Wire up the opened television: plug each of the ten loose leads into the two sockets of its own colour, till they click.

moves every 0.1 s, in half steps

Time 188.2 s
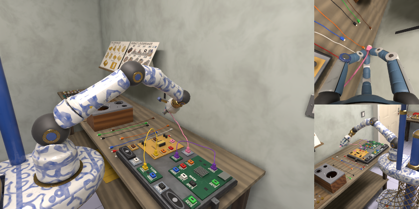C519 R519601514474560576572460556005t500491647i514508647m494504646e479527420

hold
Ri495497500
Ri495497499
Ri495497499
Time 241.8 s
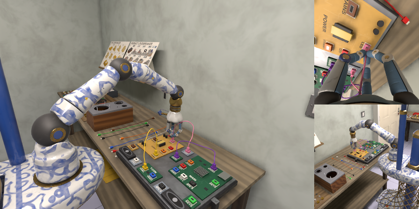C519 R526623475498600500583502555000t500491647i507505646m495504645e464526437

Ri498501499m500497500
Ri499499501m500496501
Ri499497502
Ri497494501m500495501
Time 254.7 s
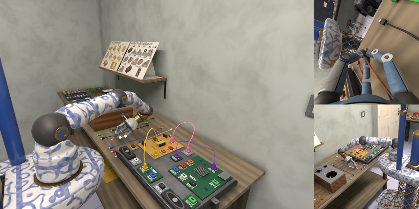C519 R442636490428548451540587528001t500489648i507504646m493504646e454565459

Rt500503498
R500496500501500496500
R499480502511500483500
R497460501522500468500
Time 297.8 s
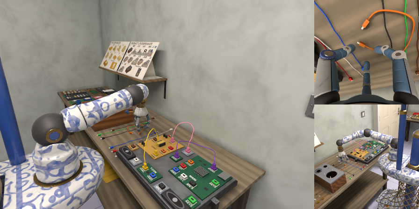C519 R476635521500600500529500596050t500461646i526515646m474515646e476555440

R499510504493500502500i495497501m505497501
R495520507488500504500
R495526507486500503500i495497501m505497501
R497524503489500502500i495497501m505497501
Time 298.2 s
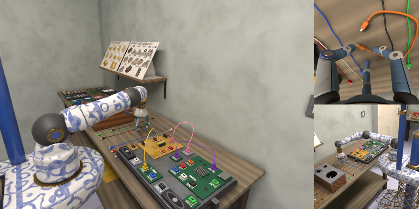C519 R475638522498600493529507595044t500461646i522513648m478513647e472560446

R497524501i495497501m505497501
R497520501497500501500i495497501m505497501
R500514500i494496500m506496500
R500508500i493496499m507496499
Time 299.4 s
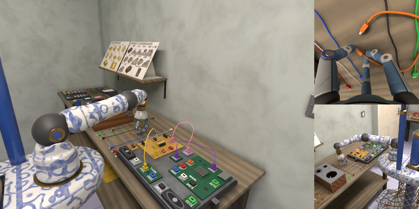C519 R474643522497599488529513595018t500462647i506502646m493502647e467565451

R467490469466500511500
R451486454464498512500
R450484446464498512500
R446486442464498510500
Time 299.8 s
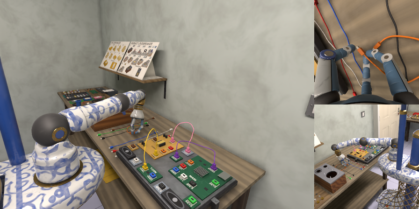C519 R465640512488591461526541587020t500461646i507503646m493503646e457570457

R444490437462498510500
R438492435462498512500
R438492435462498512500
R440494438462498512500e489494507
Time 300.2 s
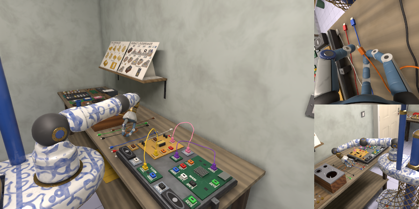C519 R453637497483576437521565573020t500461646i507503646m493503646e458572457

R444496443464498512500
R451498448464498510500
R463500457469500510500
R478498477
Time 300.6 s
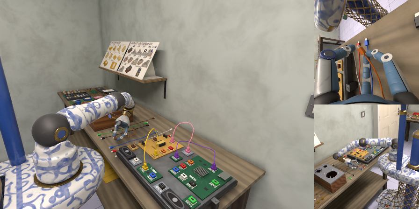C519 R442636485479556420515583554020t500461646i507503646m493503646e450569461

R494496494495500502500e460480515
hold
hold
hold
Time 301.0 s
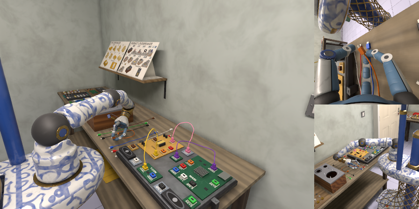C519 R441636485478554419514584552020t500461646i507503646m493503646e445566463

hold
hold
R500500500
hold
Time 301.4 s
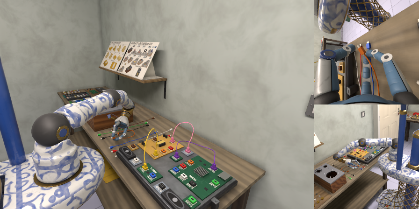C519 R441636485478554419514584552020t500461646i507503646m493503646e445566463

R493500495498504499500
R480498484495508502500
R465496473489516507500
R455494465481528510500
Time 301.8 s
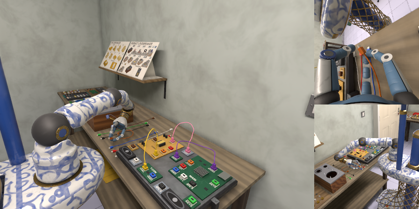C519 R437635481472550418515587547020t500461646i507503646m493503646e448565462

R452494461477534511500
R452494463474534512500e577538458
R457494467479528511500e565538462
R466494475487518508500e545524470
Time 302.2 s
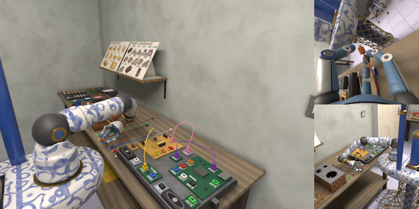C519 R426634473450533420517594528020t500461646i507503646m493503646e463570454

R476496483492510504500
R488498491
hold
R500500500
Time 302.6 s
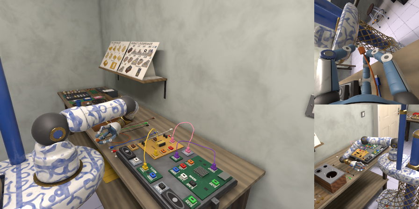C519 R423633471446530421517596524020t500461646i507503646m493503646e466571452

hold
hold
hold
hold
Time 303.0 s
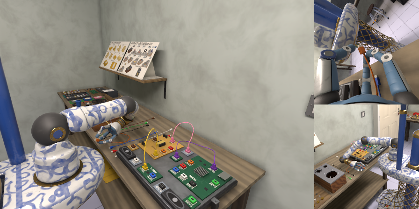C519 R423633471446530421517596524020t500461646i507503646m493503646e466572452

Rt500508501
Rt500504503
Rt500504503
Rt500505502
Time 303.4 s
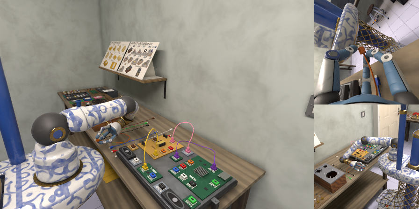C519 R423633471446529421517596524017t500466649i507503646m493503646e466572452

Rt500505502
Rt500506501
Rt500508500
Rt500510499
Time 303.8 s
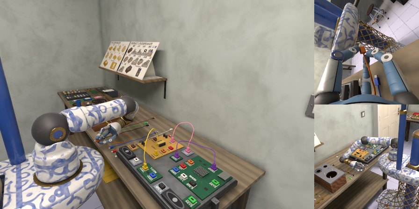C519 R423633471446530421517596524012t500473650i507503646m493503646e466572452

Rt500510499
Rt500510498
Rt500511498i497498498
Rt500512496i495496496
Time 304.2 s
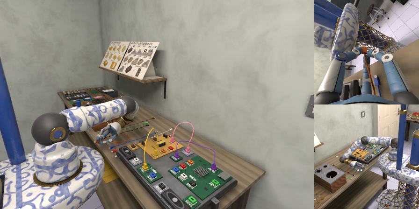C519 R423633471446530421517596524008t500481650i507506647m493504646e466572452

Rt500514495i495493496
Rt500516493i494490495
Rt500515493i496493497
Rt500515492i497497498m505494496
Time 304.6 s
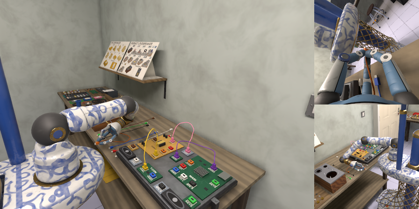C519 R423633471446530421517596524001t500492646i505500644m491507648e466572452

Rt500512494i498500500m507491495
Rt500503499i500501500m506490495
Rt500501500m505489495
Rt500500501m505488495
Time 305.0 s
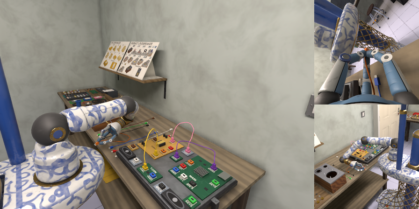C519 R423633471446530421517596524001t500492647i506504645m491505648e466572452

Ri499500500m506490495
Rm507492495
Rt500502499m509495495
Rt500503498m510498495
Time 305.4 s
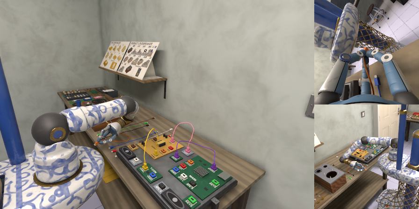C519 R423633471446530421517596524001t500491648i506504646m491502647e466572452

Rt500504497m511500495
R501490498508500495500t500505496m512502495
R501470498528500481500t500506495e543444463
R501448498545500470500t500507495m512501494e555408443
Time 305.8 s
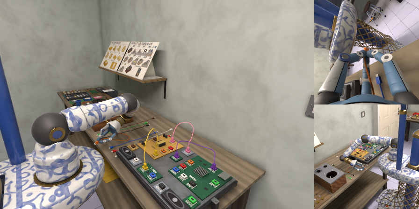C519 R423631471449540424523592533000t500491646i506504646m493503646e470566448

R500432500551500465500e540380438
R499422502549500465500t500500501m501499499e526380433
R501410503549502465500t500501502e514380426
R503398503550502467500t500504501m502499499e494370421
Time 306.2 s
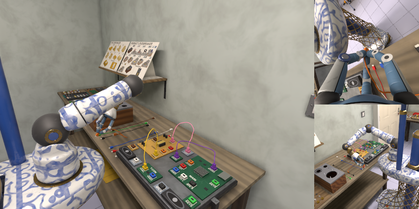C519 R423615472465578448544563564001t500491647i506504646m492505647e476539434

R503388503548500466500m505497498
R502380505548498466500t500502499m504497498
R504376508548496466500t500500499i499498499m503497498
R505374508544492471500
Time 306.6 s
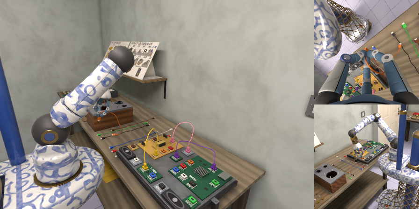C519 R425590474488598482554521581001t500492647i507505646m492506647e468511414

R505374508535484479500t500500499
R509374512523476485500
R510374512512468491500e481482482
R512374513503462497500e489492502
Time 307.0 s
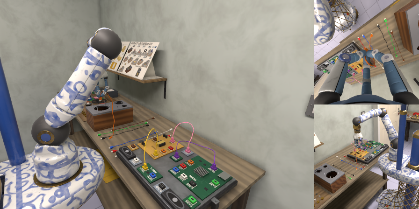C519 R427563477501600502540498592001t500491647i507504646m492505647e461501402

R515374512499460497500t500503499e489498517
R526380511499458497500t500504498e491500524
R544386507499458497500t500505498e494504523
R568400501499458496500t500503499
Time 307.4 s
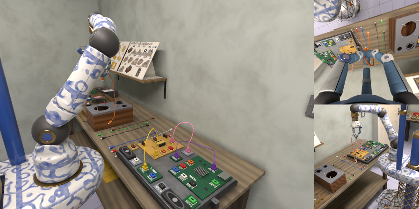C519 R432536480502600504510496599001t500491647i507504646m492505647e458501406

R593424496499458496500t500501499m505496497
R599452491499464496500m506495497
R564480493499478497500m504497498e523518506
R522498497
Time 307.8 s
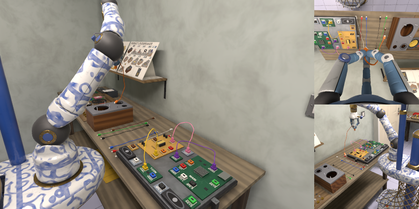C519 R449524479504600505486495599001t500491647i507504646m492504647e462504407

Rt500503499m507497497
R503502499t500505499m509497496
Rt500506498m510497495
Rt500506498m507497496
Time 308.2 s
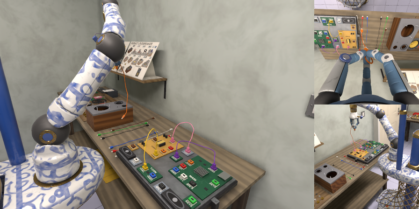C519 R450524479504600505484496599001t500492647i507504646m493505647e463504408

Rt500502499m504498498
Rt500501499m503498498
Rt500500499m502498498
hold
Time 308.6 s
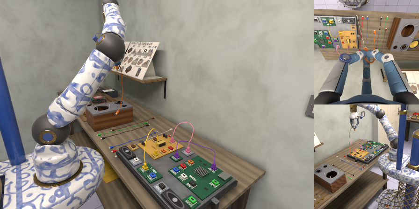C519 R450524479504600505484496599001t500491647i507504646m492505647e463504408

hold
Rt500502499
Rt500503499
Rt500504499
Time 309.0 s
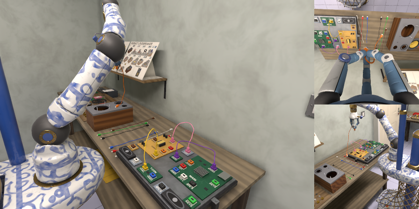C519 R450524479504600505484496599001t500491647i507504646m492505646e463504408

Rt500505498m505497498
Rt500502499m506496497
Rt500501499m504497498
Rt500501500m503498499
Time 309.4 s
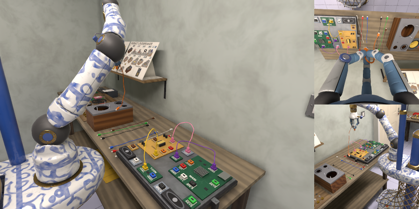C519 R450524479504600505484496599001t500491647i507504646m492505646e463504408

hold
Rm503499499
Rt500501499
hold
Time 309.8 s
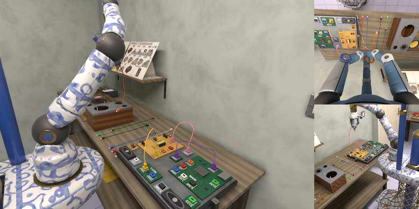C519 R450524479504600505484496599001t500491647i507504646m492505647e463504408

hold
hold
Rt500503498
Rt500504498
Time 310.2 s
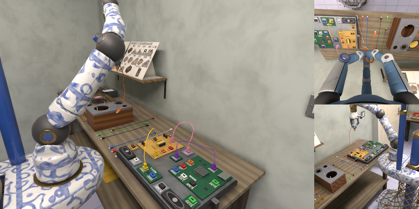C519 R450524479504600505484496599001t500491647i507504646m492504647e463504408

Rt500505497
Rt500507497
hold
Rt500504499
